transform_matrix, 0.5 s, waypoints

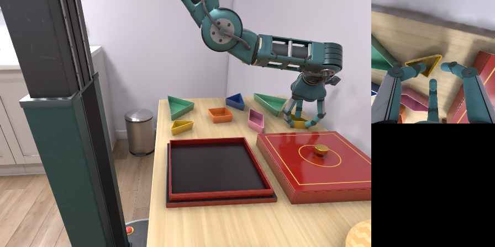R 560 45 898, 6 18 -98, -30 -93 -19, 38, tips 0 -27 152, 24 14 152, -24 14 152. Base. Camera 145 -611 1239, 6 89 -46, 100 -8 -1
matrix: 0.951 -0.302 0.062 0.560 -0.308 -0.934 0.179 0.045 0.004 -0.190 -0.982 0.898; gripper: 0.038; thumb: 0.000 -0.027 0.152; index: 0.024 0.014 0.152; middle: -0.024 0.014 0.152
base: 0.000 0.000 0.000

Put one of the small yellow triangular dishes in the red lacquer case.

matrix: 0.951 -0.302 0.064 0.560 -0.309 -0.934 0.179 0.044 0.006 -0.190 -0.982 0.887; gripper: 0.021; thumb: 0.000 -0.017 0.152; index: 0.017 0.009 0.152; middle: -0.016 0.009 0.153
